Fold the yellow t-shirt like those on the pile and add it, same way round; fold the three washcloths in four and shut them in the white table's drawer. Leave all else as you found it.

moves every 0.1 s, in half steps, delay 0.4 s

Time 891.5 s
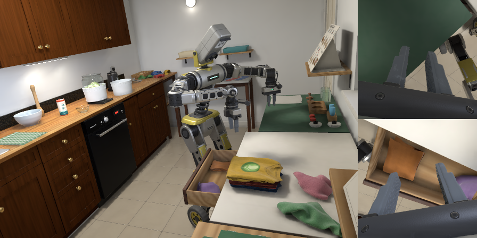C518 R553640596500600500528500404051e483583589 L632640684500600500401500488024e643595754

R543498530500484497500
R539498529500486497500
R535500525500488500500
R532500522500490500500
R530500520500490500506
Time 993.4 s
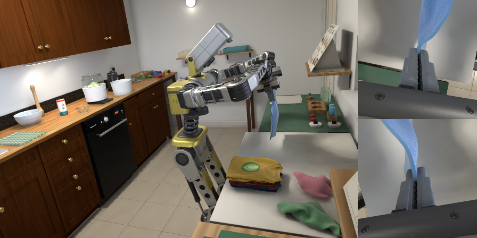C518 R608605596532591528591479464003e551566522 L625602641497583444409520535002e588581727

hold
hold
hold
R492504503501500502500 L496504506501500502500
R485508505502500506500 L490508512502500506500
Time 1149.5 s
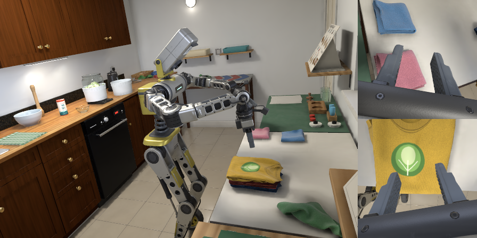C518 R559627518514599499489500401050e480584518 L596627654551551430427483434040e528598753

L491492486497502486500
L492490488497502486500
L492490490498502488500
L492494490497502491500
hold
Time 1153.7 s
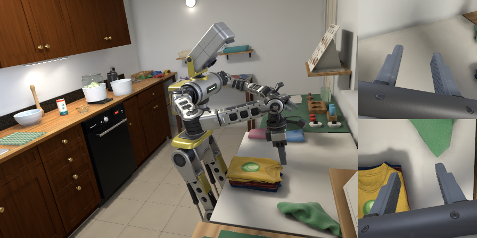C518 R579627476513599496470500405050e502584491 L636621596544531416411500454040e591605712

B504500515
B504500513
B504500512
B503500510
B502500508
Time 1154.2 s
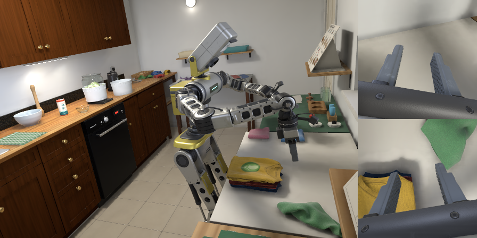C518 R591627479513599497476500403050e513584490 L640621604549531419414500448040e587605716

B502500506
B501500504
hold
B500500501
B501500502
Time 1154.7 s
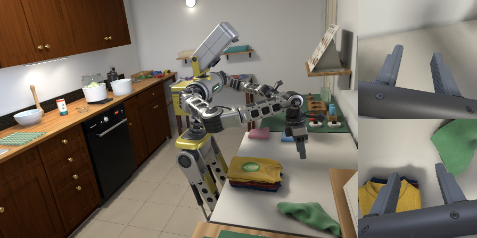C518 R598627482513599497480500402050e520584490 L642621608552531421417500445040e585605718

B501500504
B502500505
B502500506
B502500507
B502500508
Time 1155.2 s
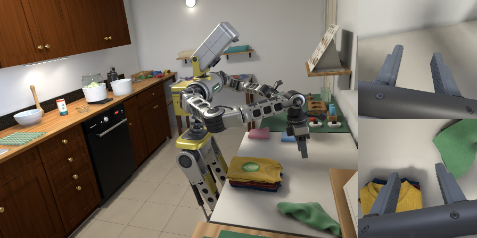C518 R600627483514599497481500402050e521584490 L642621609553531421417500444040e584605719

B502500508
B502500508
B502500508
B502500508
B502500506
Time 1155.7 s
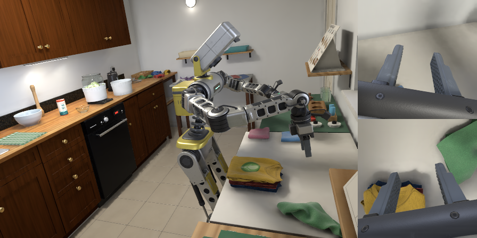C518 R604627484514599498483500401050e525584489 L643621612555531422418500442040e583605720

B502500505
B501500504
hold
hold
hold
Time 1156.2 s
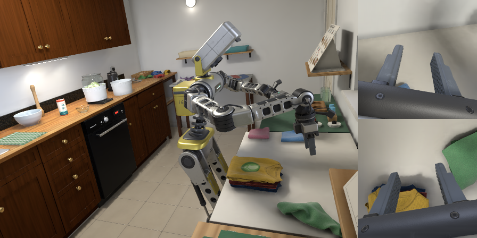C518 R608627487514599498486500401050e530584489 L644621615557531424420500440040e580605722

hold
R499508496501506502500
R495516491501512502500
R494524489499514503500
R493528488500516504500
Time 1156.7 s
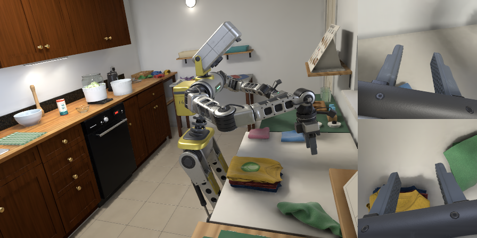C518 R610627487514599498487500401050e531584489 L644621616558531425421500439040e580605722

R492532484500520504500
R491536482500524504500
R488542479500528504500
R487548477500532506500
R486550475500534506500
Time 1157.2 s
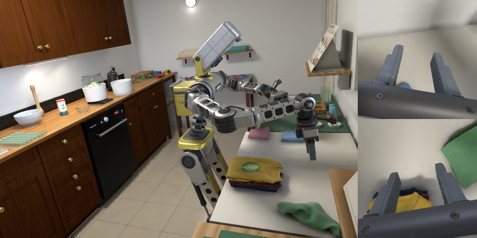C518 R608632485511599497477500403050e531586490 L644621616558531425421500439040e580605722

R486552475500534506500
R486552475500534506500
R489550476500532506500
R490544478500530506500
R490538480500526504500
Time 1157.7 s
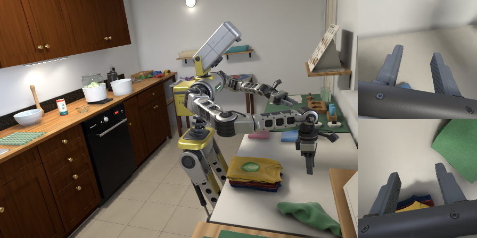C518 R605645479504600495448498414050e531590490 L645621616558531425421500439040e580605722

R490534485500522504500
R492528486501518504500
R494522489501514502500
R495518491499512503500
R496510495499508503500
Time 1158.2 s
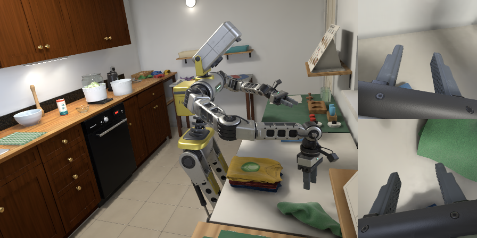C518 R602658473497600495427494432050e533595492 L645621616558531425421500439040e580605722

R499504498
hold
hold
R502506499
R502514499
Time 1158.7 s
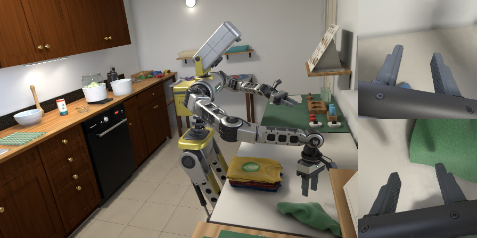C518 R600662470494600496420493441050e535597494 L645621616558531425421500439040e580605722

R501522497499500498500
R500528496
R499530496
R501528497e508504505
R501524497
R502516499
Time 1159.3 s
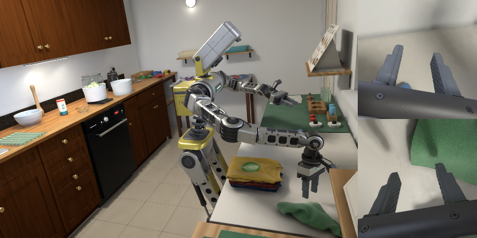C518 R601665470494600496420493441050e536598494 L645621616558531425421500439040e580605722

R500510500
hold
hold
hold
R500502500
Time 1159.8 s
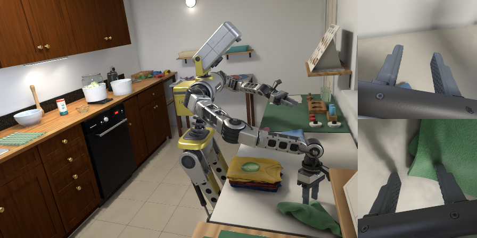C518 R601672470495600496420493441050e538600496 L644621616558531425421500439040e580605722

R499504498
R500508500
R500508500
R500508500
R500508500
R498508501
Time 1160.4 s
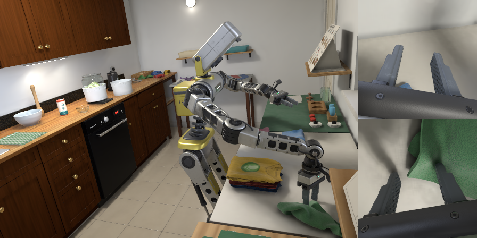C518 R601673469495600496420493441050e538600496 L644621616558531425421500439040e580605722

R498510501
hold
hold
R497510499500500500496
hold
R494510496501500502492
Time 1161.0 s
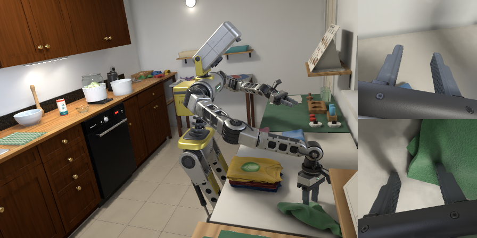C518 R601674469495600495420493441050e538601496 L644621616558531424421500439040e580605722

R492508497
R492508495501500502496
R492508495
R492508495499500503495
R492508495497500503500
R492508497497500503496
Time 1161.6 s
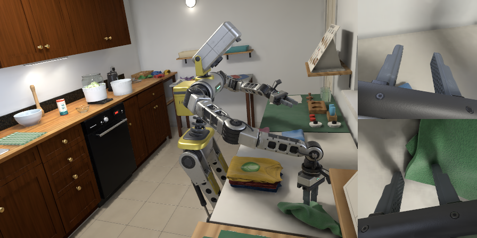C518 R600674469495600495420493441040e538601496 L644621616558531424421500439040e580606722

R492510495
R492508495498500505495
R489508493497500508500
R491508493497500508495
R489510493495500508500
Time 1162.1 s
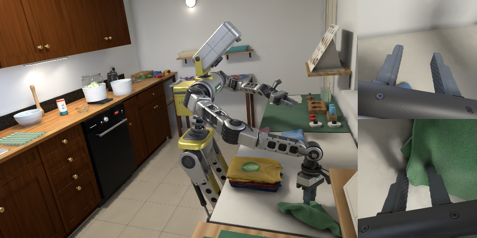C518 R599674468493600494420491441027e538601496 L644621616558531424421500439040e580606722

R489510493494500507495
R488510492
R488510492499500503494
R485510489499502503494
hold
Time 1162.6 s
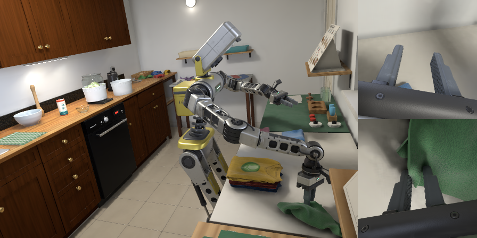C518 R598674468489599492421486441017e540601497 L644621617558531424421500439040e580605722

R492508495
hold
hold
R495510498
hold
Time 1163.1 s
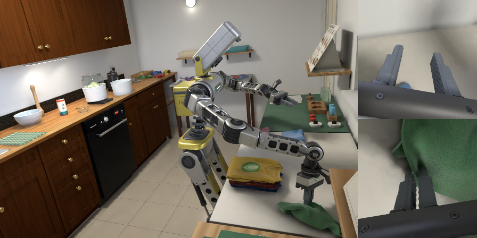C518 R597674466487599490421484442006e539601497 L644621616558531424421500439040e580605722

hold
R495504498
R494498496
R494494496
R497486497
R499480498
R499476496
R497474497501496497500
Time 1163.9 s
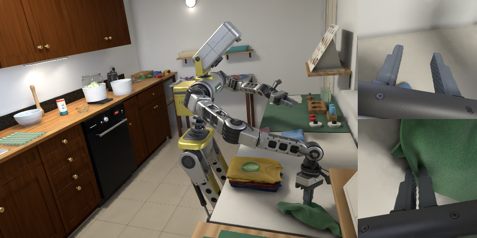C518 R596674466487599490421483442005e538601496 L644621616558531424421500439040e580606722

R497470497500494496500
R496470495502492495500
R498470494502492493500
R495470493502492493500
R495470493502492493500
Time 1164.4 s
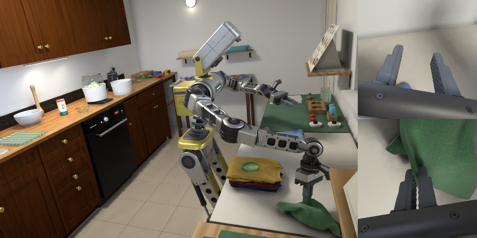C518 R595669465488599490421484441005e536599494 L645621616558531424421500439040e580605722

R496472495502492493500
R496476495502492495500
R496480495502494495500
R497484497500496496500
R496486495501496497500
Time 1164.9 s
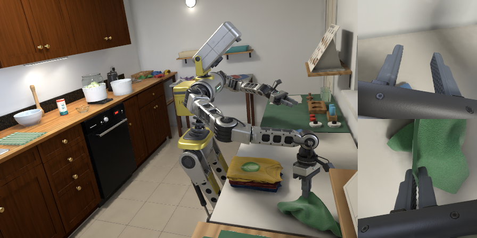C518 R594661464494599490425489435005e529595491 L644621616558531424421500439040e580605722

R499490496501496497500
R499494498
hold
hold
hold
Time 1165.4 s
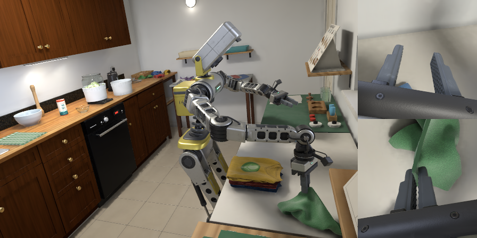C518 R593655463500600491428493431005e525593489 L644621616558531424421500439040e580605722

R499492498 L499500498
R498484494 L496500495
R498480494499500498500 L493500494
R498480494497500499500 L496500495
R498480494497500499500 L496500495
R500480496 L496500495499498498500
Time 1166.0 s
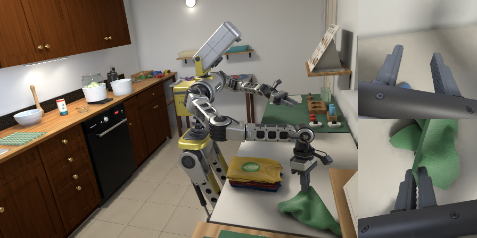C518 R593654462500600491429494430005e524593488 L644621616558531425421500439040e580606722

R500480494499500498500 L494500496
R498478494 L493500494
R498476494497500499500 L495500493
R499476496 L495500493
R499474496497500499500e497486497 L495500493
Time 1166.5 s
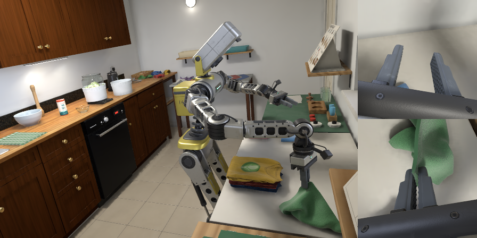C518 R593648461501599490429494430005e523591488 L643621615558531425421500439040e580608721

R500472496e495482498 L493500492498500501500
R500472496499498498500 L493500492
R498472494499498498500 L493500494499498498500
R499470496497500499500 L493500492
R499466496497500497500 L492500490
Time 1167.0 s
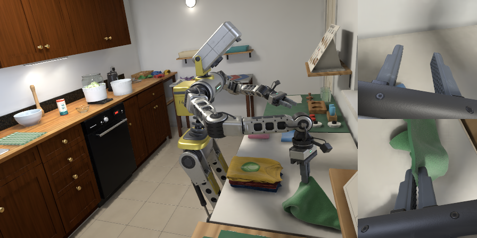C518 R592642459502599488429493430005e522588487 L642621613559530425421500439040e580610720

R501464497497500497500 L492500490
R499464498 L492500490
R501464497497500499500 L492500490497498499500
R501462497497500497500 L492500490
R500458500 L489500489
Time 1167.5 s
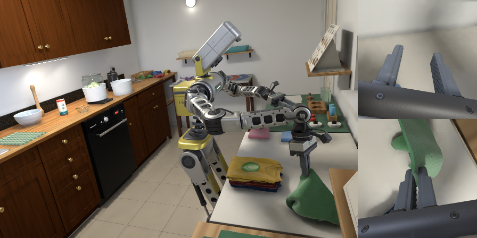C518 R592634458504599486429493430005e520585486 L640621611559529425422500438040e579614718

R501454502499500498500 L489500489
R503452503497502499500 L491500488
R504450505497502497500 L491500488499498498500
R505448507 L489500487
R502446506497500497500 L487500488
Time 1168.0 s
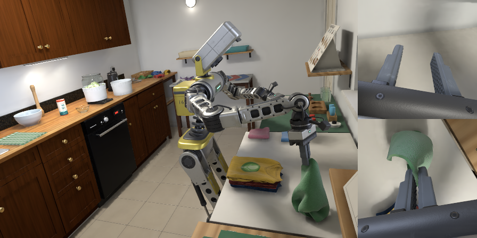C518 R592623458506598484429493430005e520582486 L637621608560528425422500437040e578618715

R503444507 L489500487497500499500
R504444509497502499500 L488500485497498499500
R507446512497502497500 L488500485
R507450512e510476505 L489500487
R507454512497502497500e510478505 L488500485499500498500
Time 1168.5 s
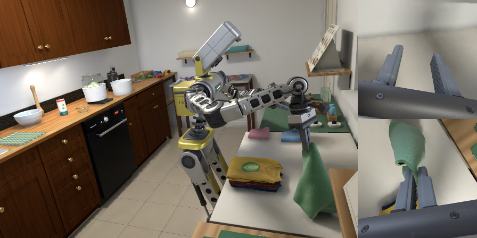C518 R593609459509598481428493431005e522578486 L634621605561528426423500436040e578623712

R508458514e508478505 L486500486499498498500
R510464520497502499500e513482506 L486500486
R511466524497504499500 L486500486498498501500
R514468531497504499500 L487500483
R518468540499504498500e514472510 L488500485499500498500
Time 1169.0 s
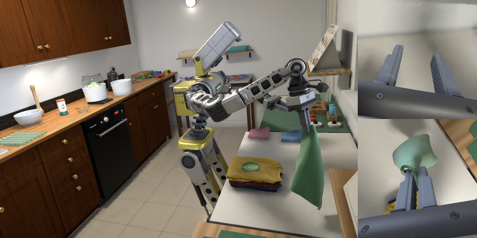C518 R594594462511597478427493432005e525572487 L631621601562526426423500436040e577628708

R520470546500506500500e511462513 L488500485499500498500
R520470552498506501500e512462515 L486500486497498499500
R521474556497504499500e516462515 L486500486
R524478557499504498500e515460518 L485500484
R524482557500504500500e519460521 L487500483499498498500
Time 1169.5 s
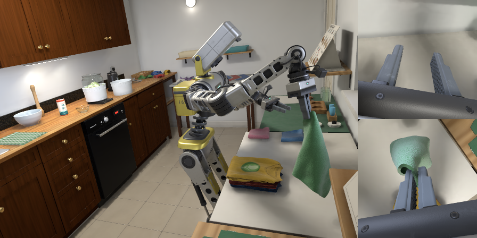C518 R598585470511597476425493435005e529566489 L627621597563525427424500435040e575633703

R524484557498504501500e519462523 L488500485
R522490553497504499500e517468521 L488502485
R522494552499504498500e520478520 L489500487
R520498548500504500500e520480520 L488500485497498499500
R520500546500504500500e519478521 L488500485
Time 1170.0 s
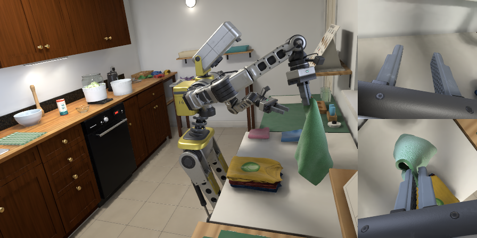C518 R603579483510596474422492438005e533556494 L624621593564523427425500434040e573638697

R518500547e520484520 L487500488
R519500544500502500500e523490521 L489500487499500498500
R518500542500504500500 L489500487
R518500542 L489500487500498500500
R518500542500502500500e522486524 L489500489500498500500
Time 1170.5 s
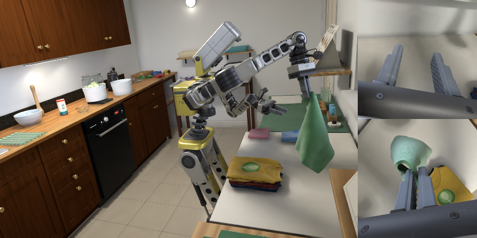C518 R610577498509596472419491442005e538548500 L620621589566522428426500433040e571642692

R518500540500502500500e518480525 L491500488
R517500539500502500500e518484525 L492500490497500499500
R515502535500502500500 L489500489
R515500535500502500500 L489502489
R515500535 L492500490500498500500
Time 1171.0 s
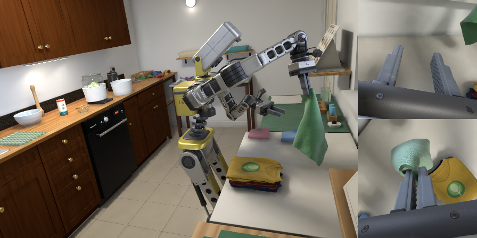C518 R615577510508596472418491444005e545546506 L617621586567521428427500432040e569645687

R515502533500502500500 L493500492
R514502531500504500500 L493500492
R513502529 L493500492499500498500
R511502528 L493500492
R511502528500502500500 L493500492
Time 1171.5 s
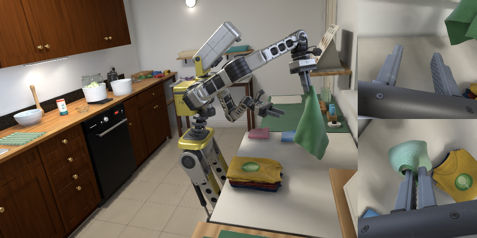C518 R620577520508596472417490445005e550544512 L615621583567520429427500431040e566647683

R512500525 L493500492500498500500
R512500525 L495500493
R511502524500502500500 L495500493
R510502522 L495500493499500498500
R510502522e510494520 L493500494
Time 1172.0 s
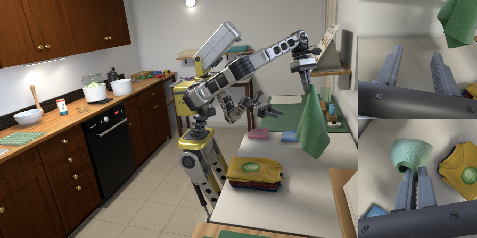C518 R623578528507596472416490447005e555543517 L613621581568519429428500431040e565648681

R508502521500502500500 L493500494
R508500521 L496500495
R507500519 L496500495
R509502518 L495500493
R509502518 L493500494
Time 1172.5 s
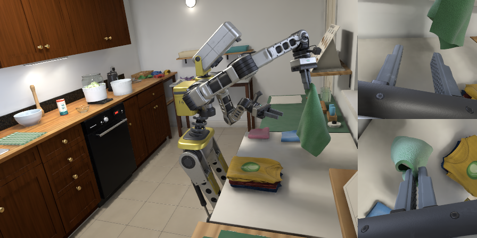C518 R626578534506596472415490448005e559543523 L611621579569518429428500430040e563649678

R509502518500502500500 L496500495498498501500
hold
R501500504
hold
hold
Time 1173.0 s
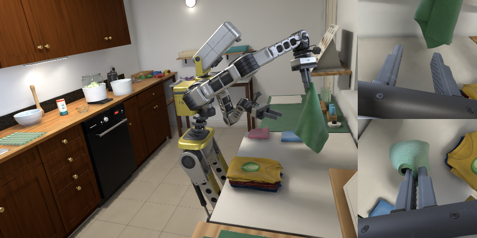C518 R629579540506596472415490449005e561543527 L610621577569518429428500430040e562650676

hold
hold
hold
hold
hold
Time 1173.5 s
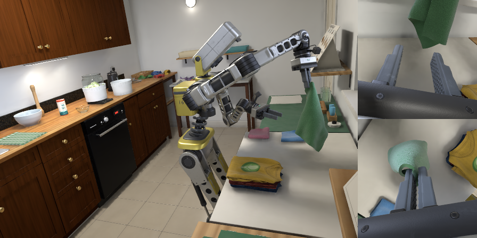C518 R629579541506596471414490450005e562543528 L610621577569518430429499430040e561650676

hold
hold
hold
hold
hold
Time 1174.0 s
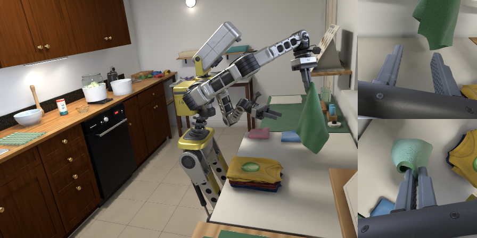C518 R629579541506596471414490449005e562543528 L610621577569518430429500430040e561650676

hold
hold
hold
hold
hold
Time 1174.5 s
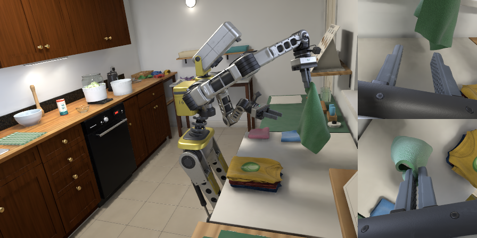C518 R629579541506596471414490450005e562543528 L610621577569518430429500430040e561650676

hold
hold
hold
hold
hold
